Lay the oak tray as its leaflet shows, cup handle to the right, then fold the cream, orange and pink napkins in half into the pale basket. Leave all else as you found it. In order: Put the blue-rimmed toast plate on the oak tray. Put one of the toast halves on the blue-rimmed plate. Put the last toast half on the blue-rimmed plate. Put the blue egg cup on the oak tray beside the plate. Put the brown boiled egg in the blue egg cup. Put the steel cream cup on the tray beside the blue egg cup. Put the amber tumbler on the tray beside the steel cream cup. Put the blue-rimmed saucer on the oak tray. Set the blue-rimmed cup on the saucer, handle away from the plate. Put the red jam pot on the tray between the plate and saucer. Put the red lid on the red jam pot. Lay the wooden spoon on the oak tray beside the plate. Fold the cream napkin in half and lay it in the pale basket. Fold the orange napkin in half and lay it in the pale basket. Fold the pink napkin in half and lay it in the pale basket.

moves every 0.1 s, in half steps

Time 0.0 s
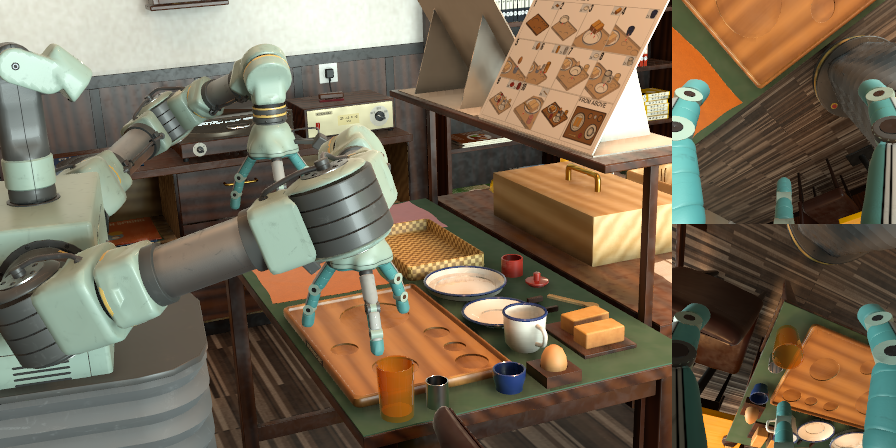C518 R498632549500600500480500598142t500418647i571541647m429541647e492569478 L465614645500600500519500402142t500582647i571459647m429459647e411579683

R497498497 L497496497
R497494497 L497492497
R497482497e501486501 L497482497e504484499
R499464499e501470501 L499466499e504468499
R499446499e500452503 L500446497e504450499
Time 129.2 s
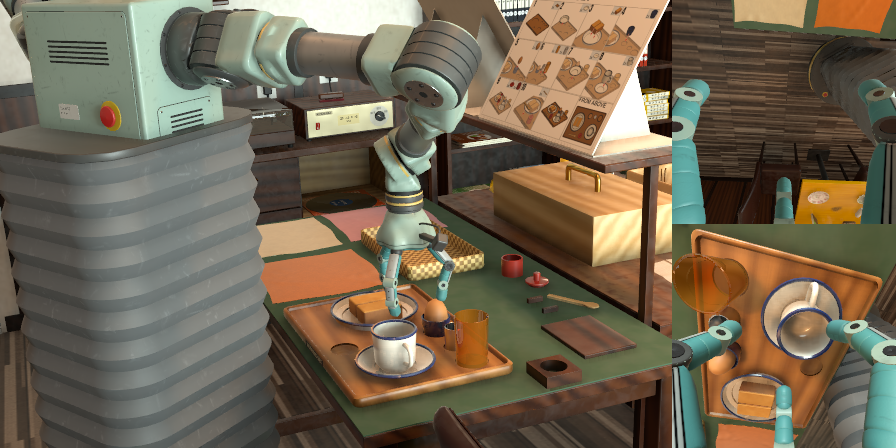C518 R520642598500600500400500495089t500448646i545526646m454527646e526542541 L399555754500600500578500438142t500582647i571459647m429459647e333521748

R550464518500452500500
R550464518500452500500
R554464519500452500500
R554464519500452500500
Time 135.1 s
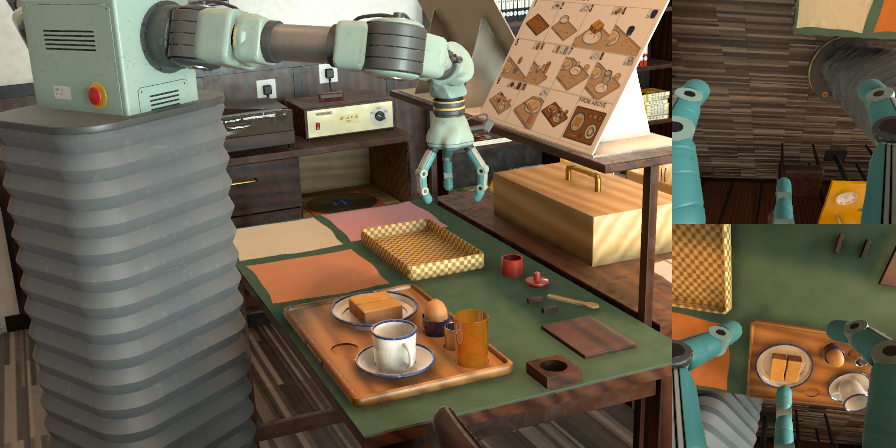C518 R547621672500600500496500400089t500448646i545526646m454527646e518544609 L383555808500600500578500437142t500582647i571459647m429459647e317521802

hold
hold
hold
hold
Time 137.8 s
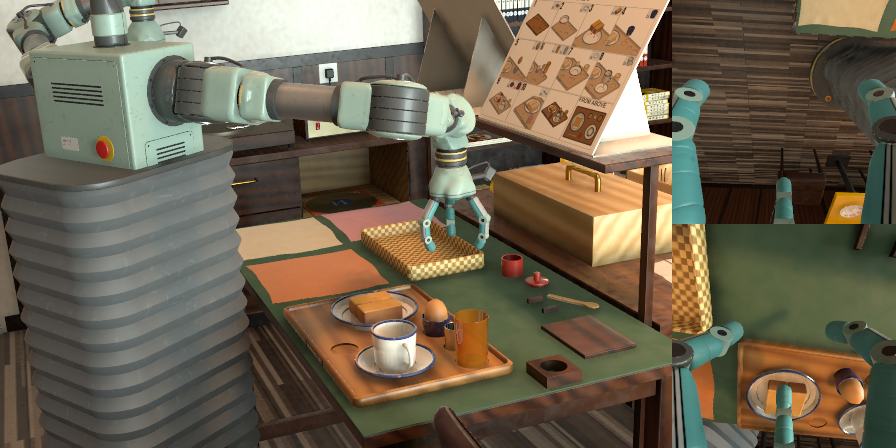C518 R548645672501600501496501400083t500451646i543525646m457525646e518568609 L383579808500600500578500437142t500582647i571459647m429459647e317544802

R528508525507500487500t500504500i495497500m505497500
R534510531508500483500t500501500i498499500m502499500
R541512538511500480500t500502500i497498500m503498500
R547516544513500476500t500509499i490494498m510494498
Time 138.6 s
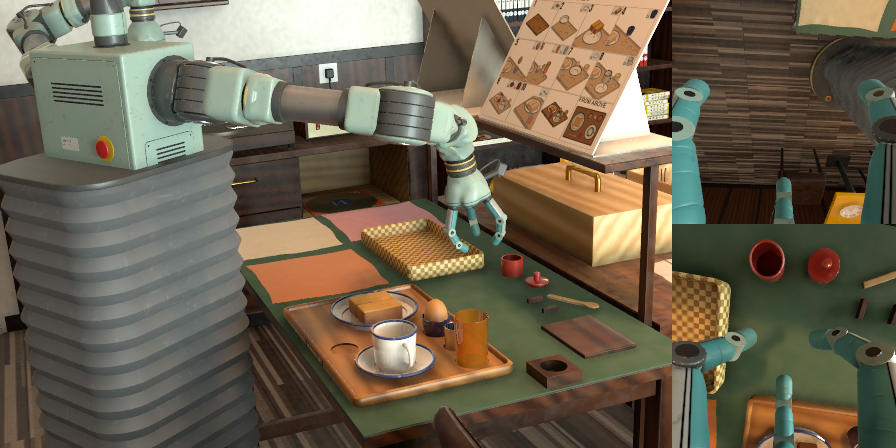C518 R563650685523597512498513401055t500463646i530517646m470517646e521572617 L383579808500600500578500437142t500582647i571459647m429459647e317544802

R557524548508500483500
R551524542506500489500
R547524538504500490500t500499500
R543520534506500491500
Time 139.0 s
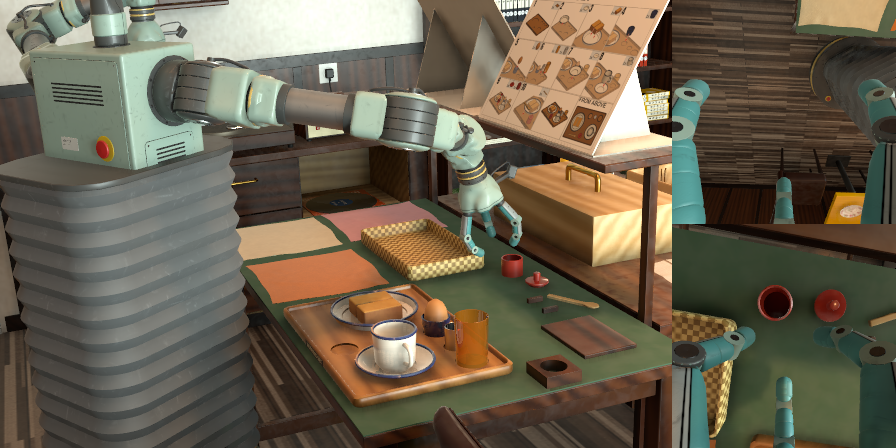C518 R572655693530594516499517401063t500461647i534520646m466520646e523576624 L383579808500600500578500437142t500582647i571459647m429459647e317544802

R537518531504500493500
R531514525504500493500
R524512521503500494500
R520510517
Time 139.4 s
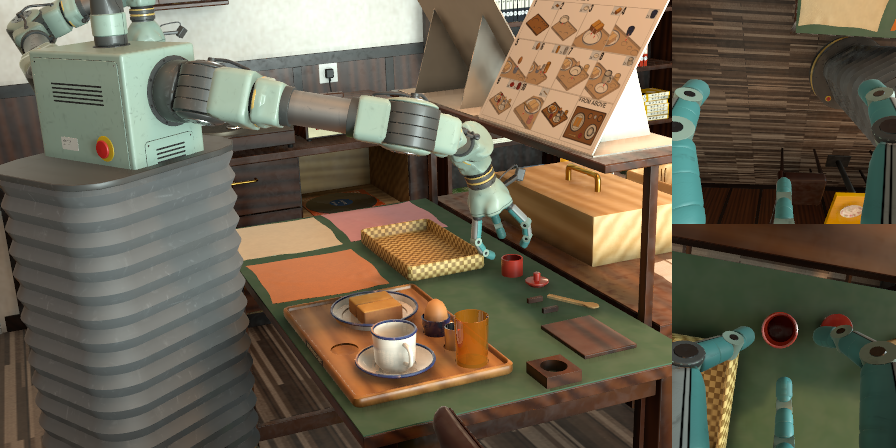C518 R577657697533593518500519402063t500460647i535520646m466520646e524579629 L383579808500600500578500437142t500582647i571459647m429459647e317544802

R516506513501500496500
R510502507
R504500504
hold
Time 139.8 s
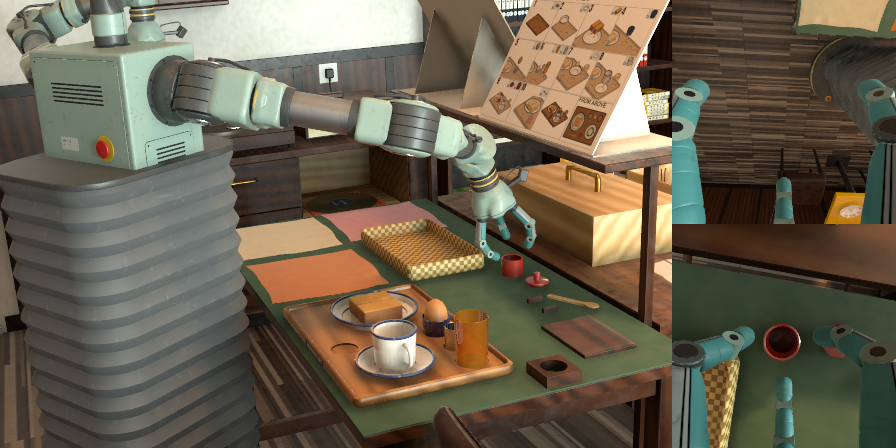C518 R580659699534592518500519402063t500460647i535520646m466520646e524580632 L383579808500600500578500437142t500582647i571459647m429459647e317544802

hold
hold
R500502500
R501506501
R504512504499500501500
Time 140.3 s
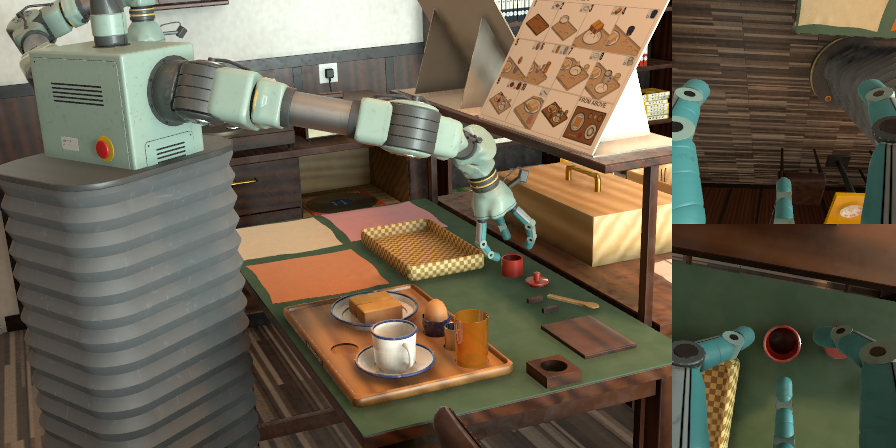C518 R580659699534592518500519402063t500460647i535520646m466520646e524581632 L383579808500600500578500437142t500582647i571459647m429459647e317544802

R507514504
R507520504500500503500
R506524506500500503500
R503526503
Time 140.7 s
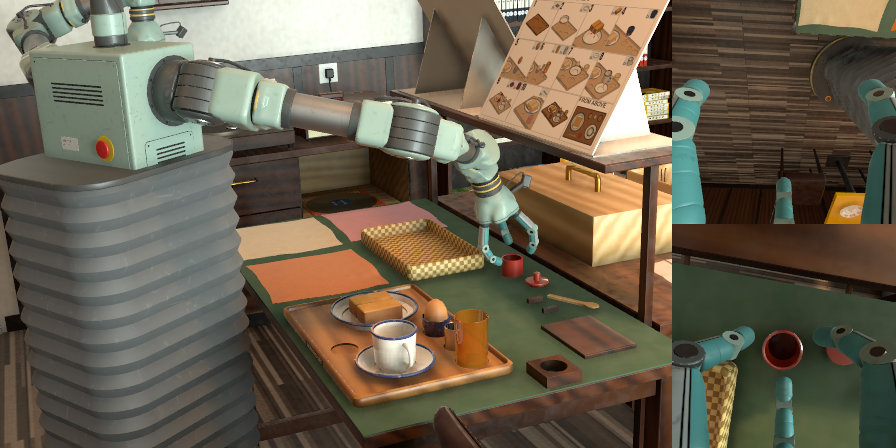C518 R581663700533593518500519402063t500460647i535520646m466520646e524583635 L383579808500600500578500437142t500582647i571459647m429459647e317544802

R501526501499500501500
R500522500499500501500
R499520501499500501500
R499516499499500501500
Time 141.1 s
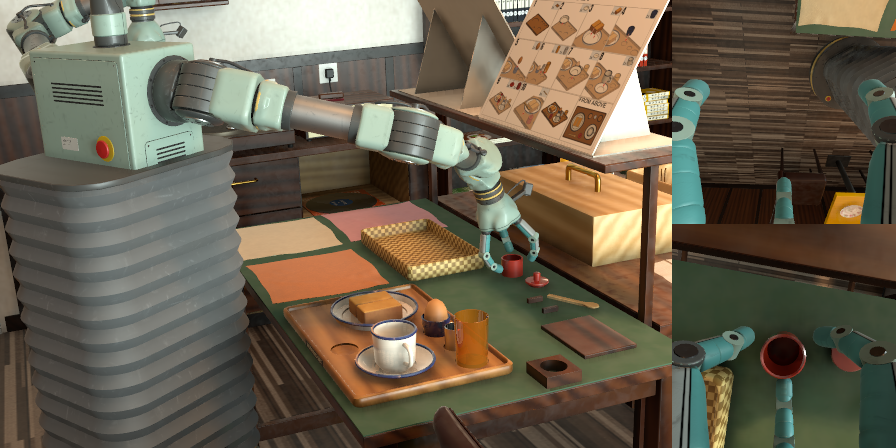C518 R582667701532593517500518402063t500460647i535520646m466520646e524585637 L383579808500600500578500437142t500582647i571459647m429459647e317544802

R499512499
hold
hold
hold
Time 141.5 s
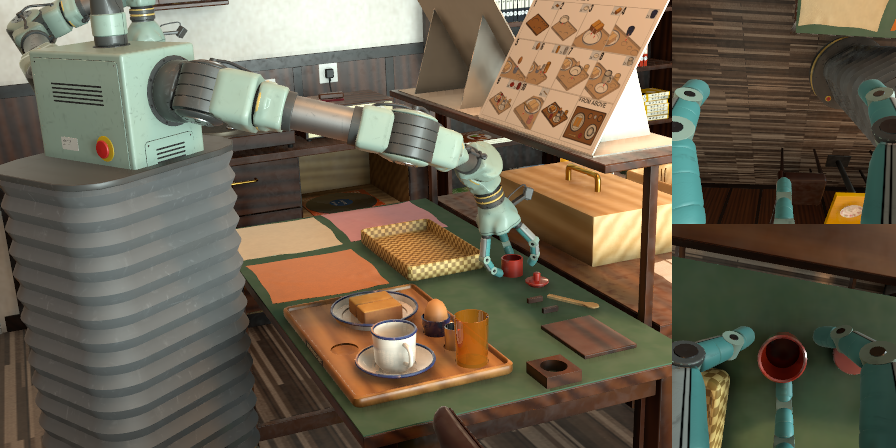C518 R582669701532593517500518402063t500460647i535520646m466520646e524586638 L383579808500600500578500437142t500582647i571459647m429459647e317544802

hold
Rt500505500i496498500m504498500
R497498500
Rt500505500
Rt500501500i499500500m500499500
Rt500504499i495497499m505497499
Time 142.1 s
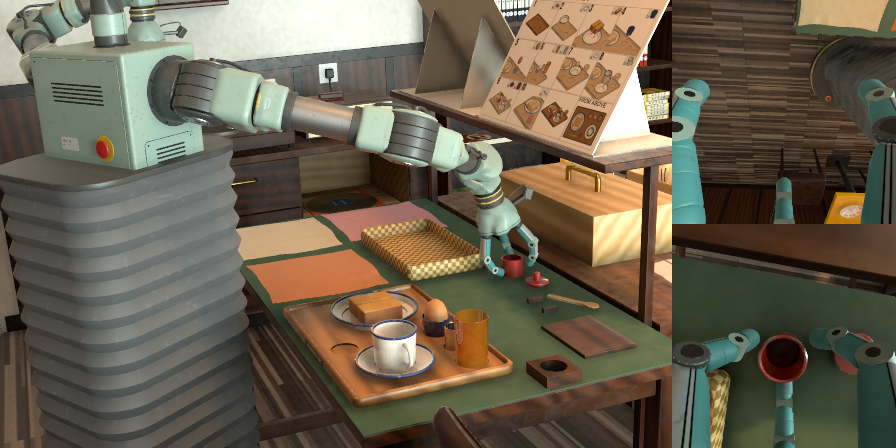C518 R582669701532593517500518402055t500465647i531518646m469518646e524586638 L383579808500600500578500437142t500582647i571459647m429459647e317544802

Rt500502500i498499500m502499500
Rt500503499i497498499m503498499
Rt500499501i501500501m499501501
Ri500500501m500500501
Rt500499501
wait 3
R497496497499500501500t500503499i496498499m503498499
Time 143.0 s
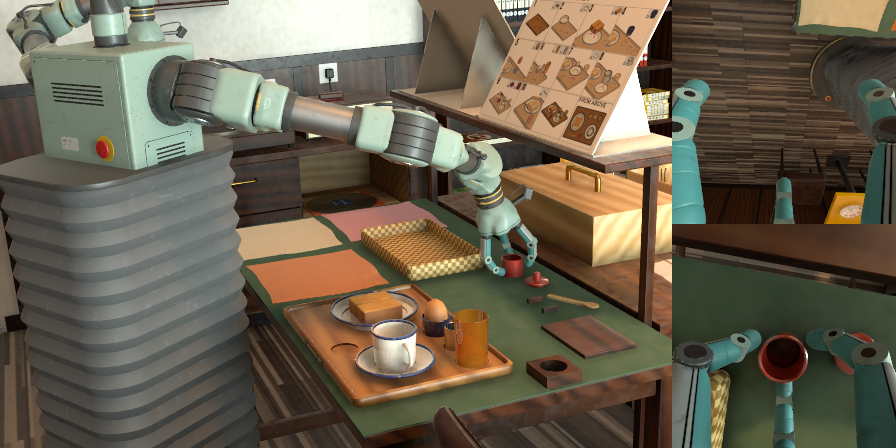C518 R582669701532593517500518402050t500467647i529517647m471517647e524586638 L383579808500600500578500437142t500582647i571459647m429459647e317544802

R494496497t500507498i492495497m508495497
R491498494499500504500t500503499i497498499m503498499
R487498493497500506500t500500501i501501501m500500501
R483498492496500507500m498501501
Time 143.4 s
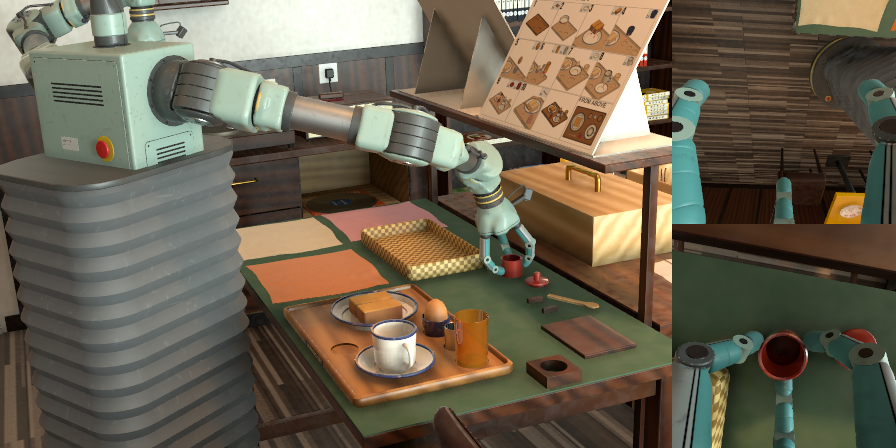C518 R580669700530594516499517401045t500469647i526515646m474515646e524586638 L383579808500600500578500437142t500582647i571459647m429459647e317544802

R480498489496500507500t500499501i502502501
R477498489496500510500i501500500
R474500486494500511500
R472498486493500513500
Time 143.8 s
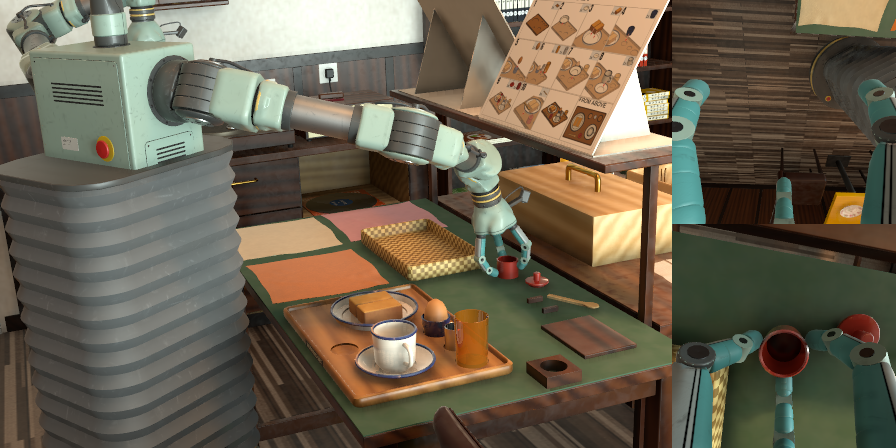C518 R577669698525596513499514401047t500468647i528516647m473516647e524585637 L383579808500600500578500437142t500582647i571459647m429459647e317544802

R469500483492500514500t500501499i499500500
R467498482493500516500
R466498480493500516500
R465498479492500517500
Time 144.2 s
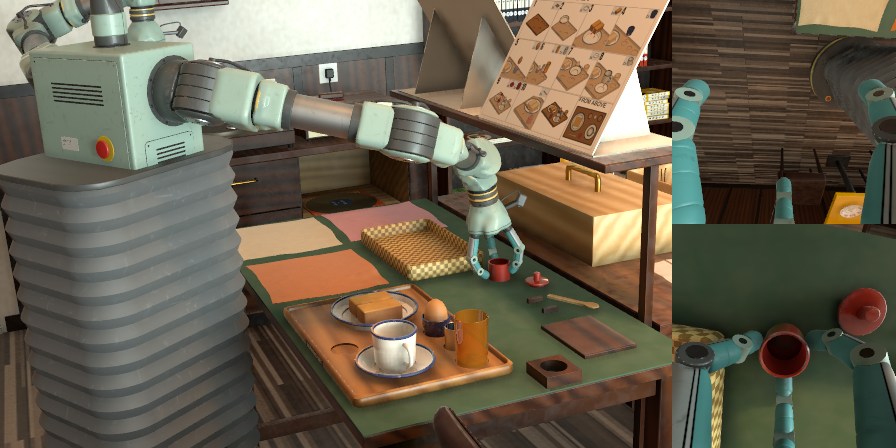C518 R572669695517598509498510401047t500469646i528516647m473516647e524584637 L383579808500600500578500437142t500582647i571459647m429459647e317544802

R466498480492500517500
R466498480490500516500
R467498482492500514500i498499499
R469498483493500513500
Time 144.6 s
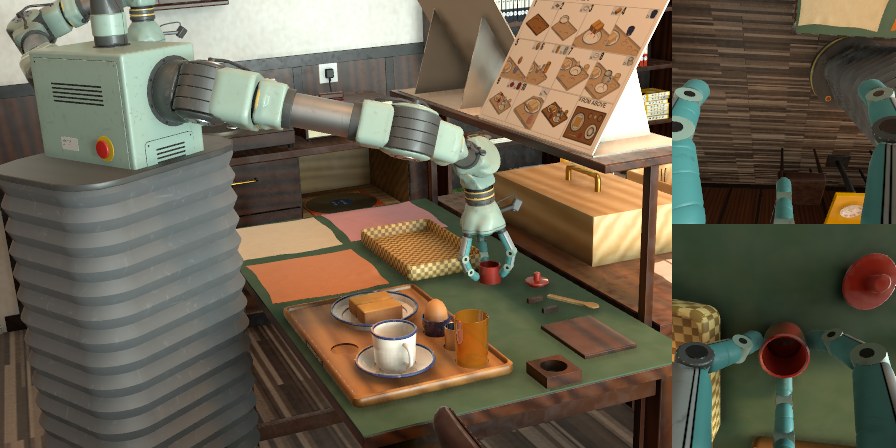C518 R567669692508600504497505400047t500469646i527516647m473516647e524583636 L383579808500600500578500437142t500582647i571459647m429459647e317544802

R473498485493500513500
R476498487494500511500
R480498489496500510500
R483498492497500509500t500501500
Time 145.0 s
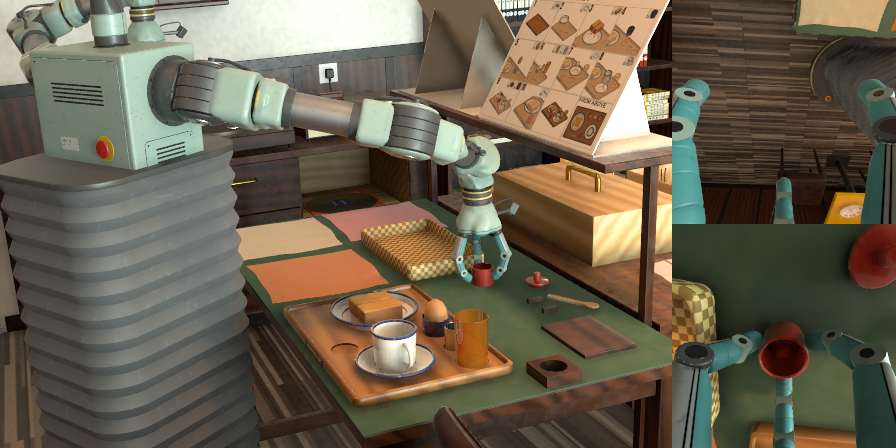C518 R563669690502600501497502400046t500469646i527516646m473516647e525582636 L383579808500600500578500437142t500582647i571459647m429459647e317544802

R486496492497500506500
hold
hold
R496498499499500501500
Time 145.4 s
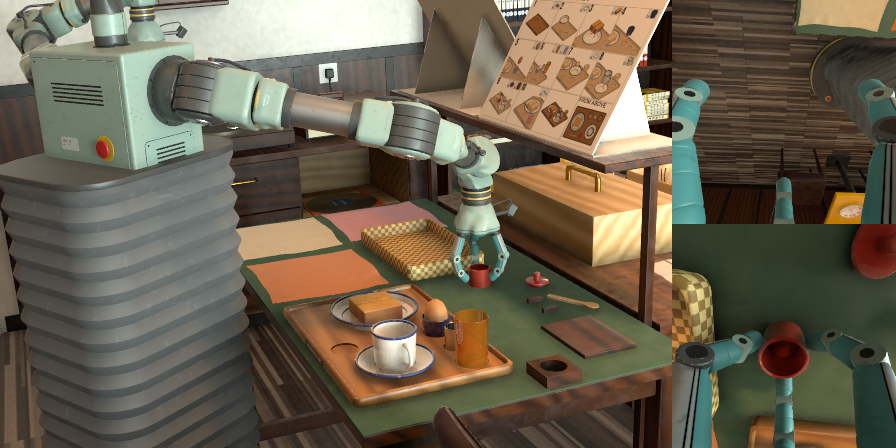C518 R562669689500600500497500400046t500469647i527516646m473516647e525582635 L383579808500600500578500437142t500582647i571459647m429459647e317544802

hold
Ri500499500
hold
Ri501500500m504498500
hold
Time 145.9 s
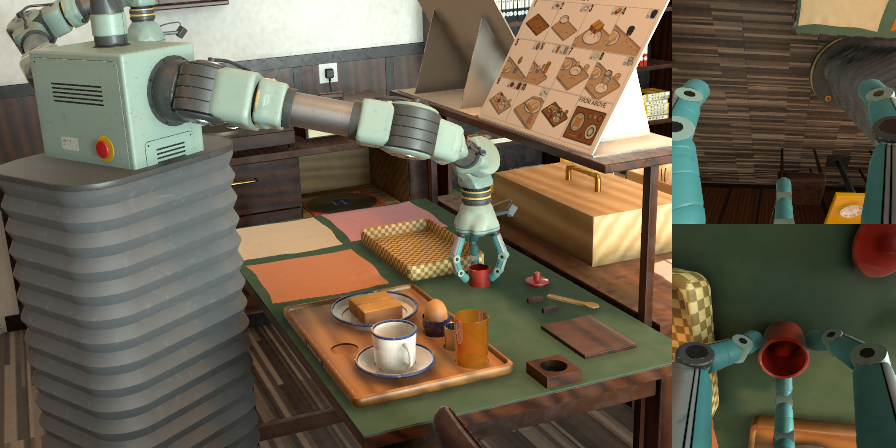C518 R561669689500600500497500400046t500469647i527516646m474515647e525582636 L383579808500600500578500437142t500582647i571459647m429459647e317544802

Rt500500501m504498500
Rt500499500m504497500
Rt500500499m504497500
Rt500505499i496498499m504498499
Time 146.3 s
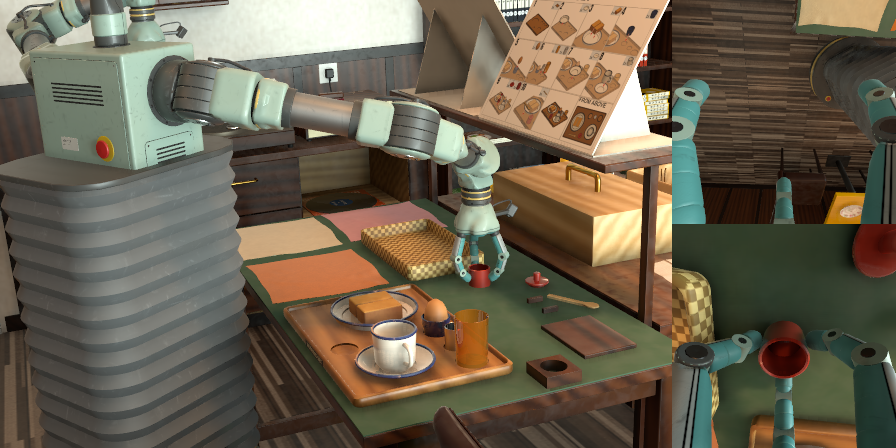C518 R561670689500600500497500400043t500468646i528516646m479512647e525582636 L383579808500600500578500437142t500582647i571459647m429459647e317544802

Rt500508498i492495498m507497497
Rt500511497i488493496m510495495
Rt500509497
hold
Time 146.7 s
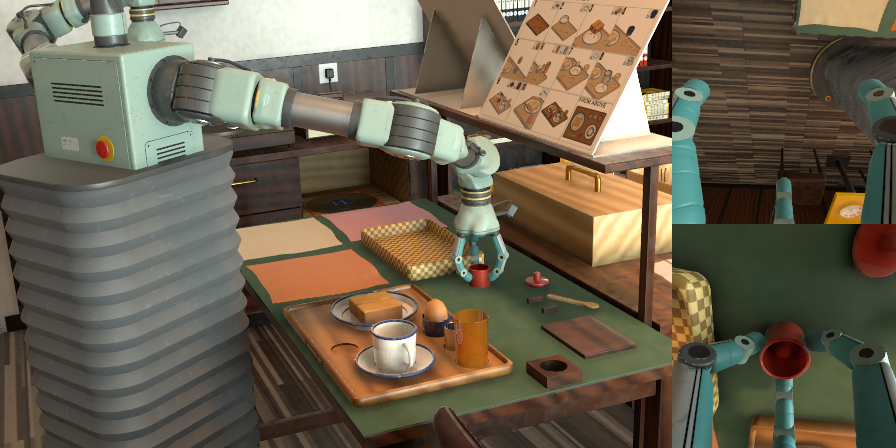C518 R561670689500600500497500400039t500471646i526515646m480512646e525582636 L383579808500600500578500437142t500582647i571459647m429459647e317544802

Rm508495496
R499496499
hold
hold
R499490499
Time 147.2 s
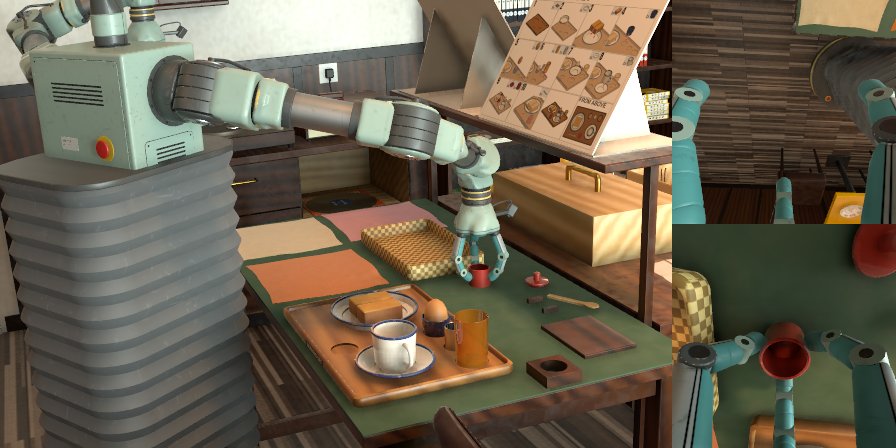C518 R561669689500600500497500400039t500471646i526515646m480512646e525582636 L383579808500600500578500437142t500582647i571459647m429459647e317544802

R497484497
R496474496
R493466496
R491456494
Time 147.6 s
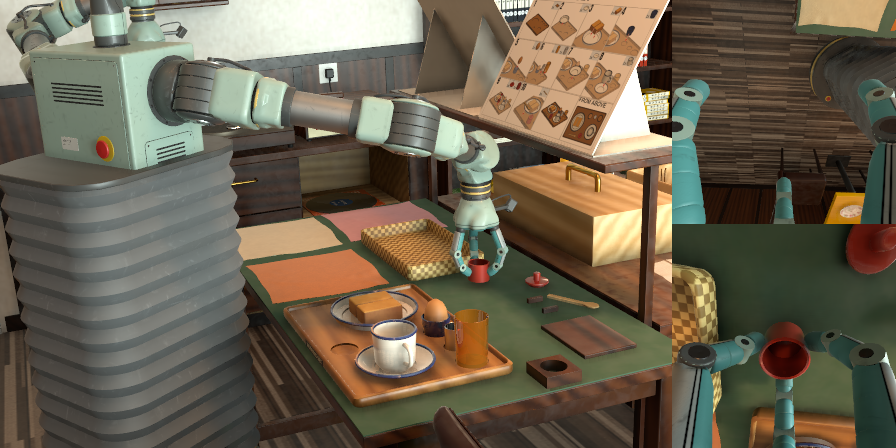C518 R561666689500600500497500400039t500471646i526515646m480512646e525581634 L383579808500600500578500437142t500582647i571459647m429459647e317544802

R490448493
R484440487
R477440478
R462450465500504500500
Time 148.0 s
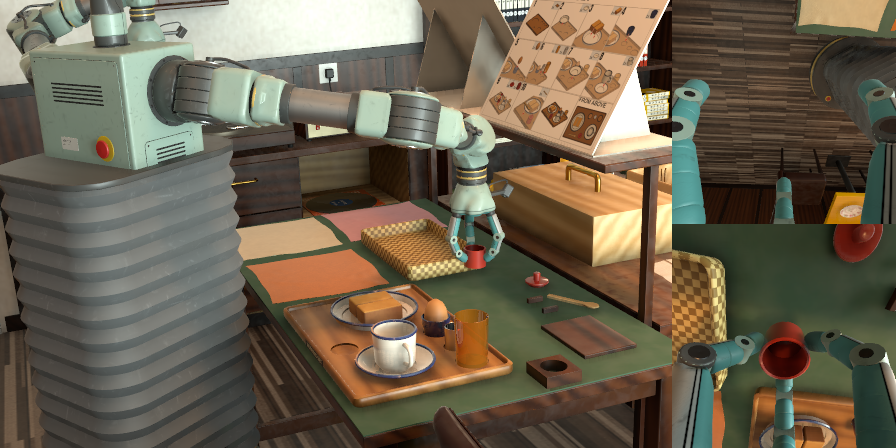C518 R558657686500600500497500400039t500471646i526515646m480512645e524576630 L383579808500600500578500437142t500582647i571459647m429459647e317544802

R449464449500506500500
R439478440500508500500
R433488434500510500500
R430494431500510500500
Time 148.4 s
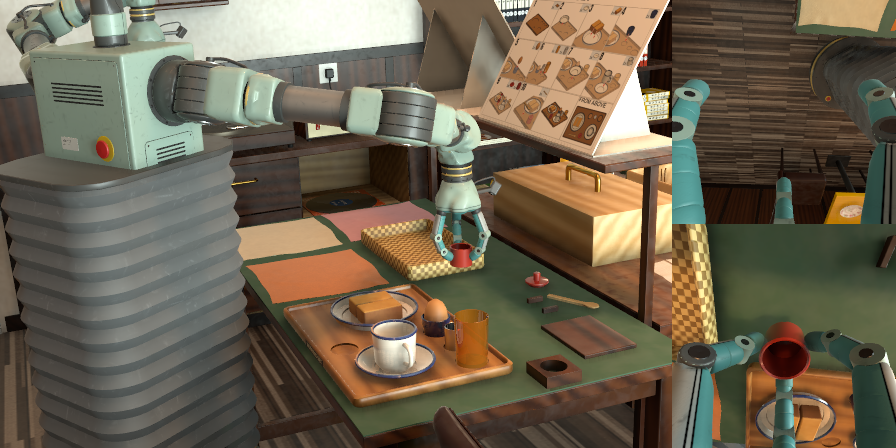C518 R549654677500600500493500400039t500471646i526515646m480512645e521573618 L383579808500600500578500437142t500582647i571459647m429459647e317544802

R429496430500510500500
R427496428501508501500
R427498428500508503500
R427498428500508503500i489494496m507495497
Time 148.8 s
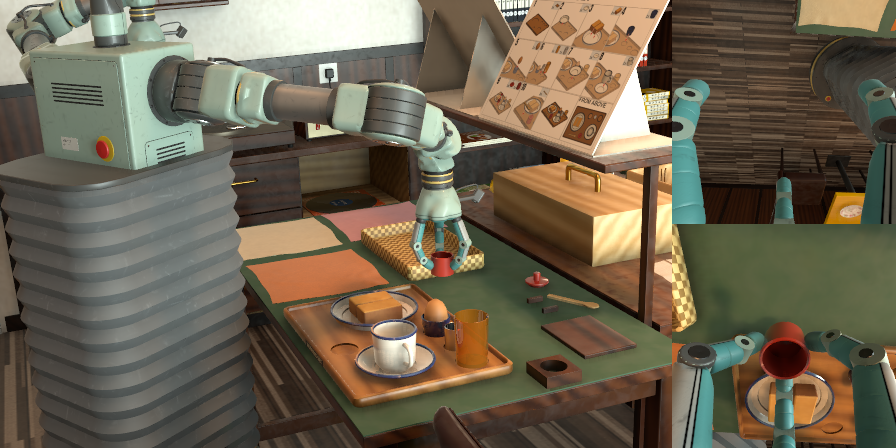C518 R539654666500600500488500401039t500471646i526515646m480512645e516569606 L383579808500600500578500437142t500582647i571459647m429459647e317544802

R429498430499510501500
R429496430500510500500
R429496430500510500500
R427496431500508500500
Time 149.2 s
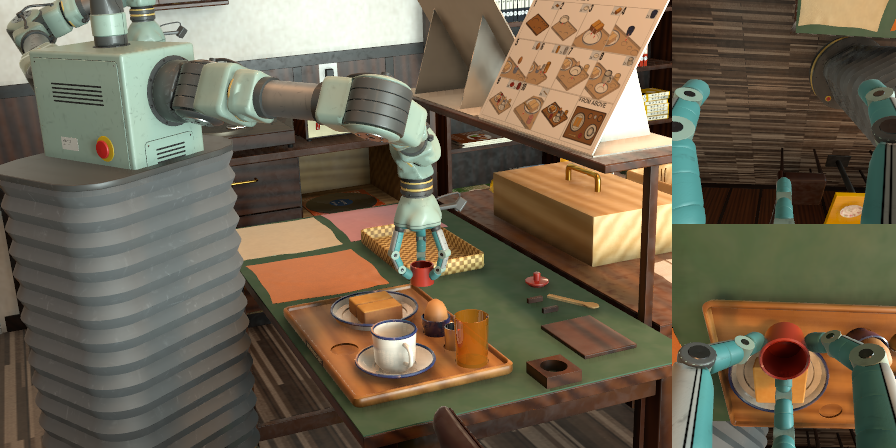C518 R528654655500600500483500402039t500471646i525516646m479511646e509564596 L383579808500600500578500437142t500582647i571459647m429459647e317544802

R427498431500508500500
R429498433500508500500e452474447
R430498431501510501500e447470448
R430498431501510501500e446472452
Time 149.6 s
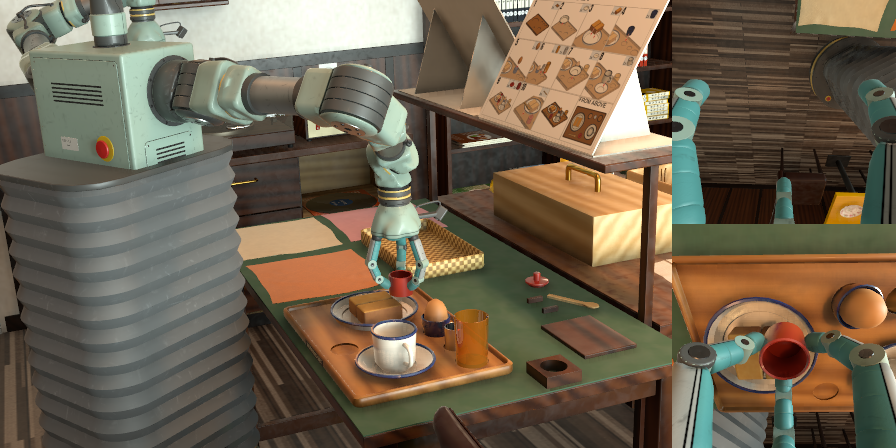C518 R518654645500600500479500402039t500471646i525516646m479511646e501559587 L383579808500600500578500437142t500582647i571459647m429459647e317544802

R429498430500508503500e445470454
R427498431499508501500
R429496433500508500500
R432496435500508500500
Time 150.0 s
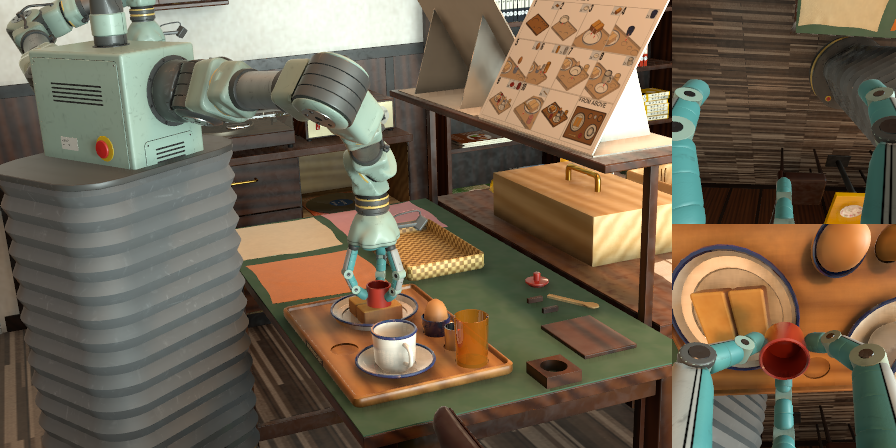C518 R506654633500600500473500404039t500471646i525516646m479511646e492554579 L383579808500600500578500437142t500582647i571459647m429459647e317544802

R436498437500508500500
R440498441500508500500
R444502445500510500500m508497497
R452510452
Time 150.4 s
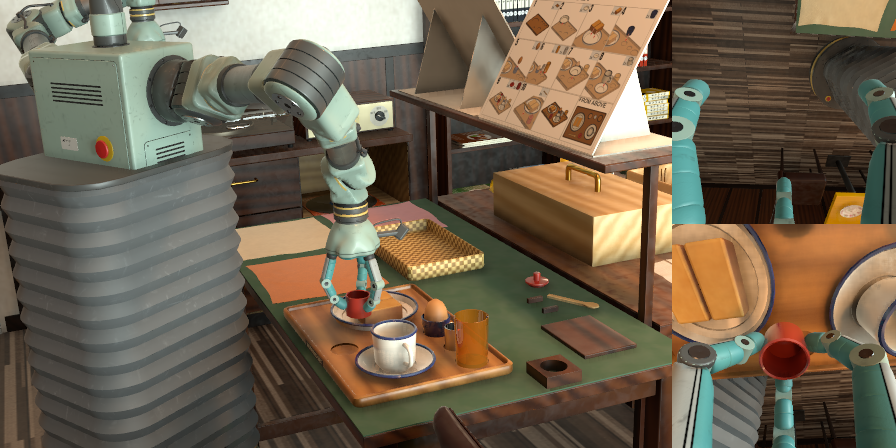C518 R497654623500600500469500405039t500471646i525516646m480512646e483549573 L383579808500600500578500437142t500582647i571459647m429459647e318544802

R459518459
R467526468
R476530473
R481530479
